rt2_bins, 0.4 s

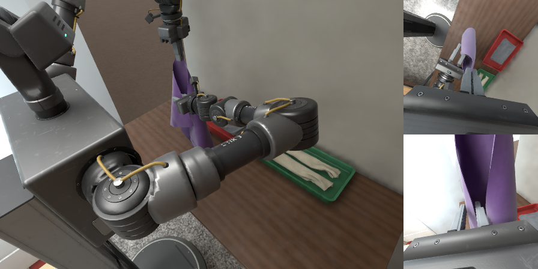R 454 139 1267, 7 96 -26, 100 -7 0, 21. L 489 129 1431, 5 2 -100, 96 26 5, 2. Base. Camera 54 -508 1755, 45 58 -68, 73 -67 -9

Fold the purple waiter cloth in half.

0 127 123 107 132 128 146 205 128 128 128 128 128 128 255 128 128 128
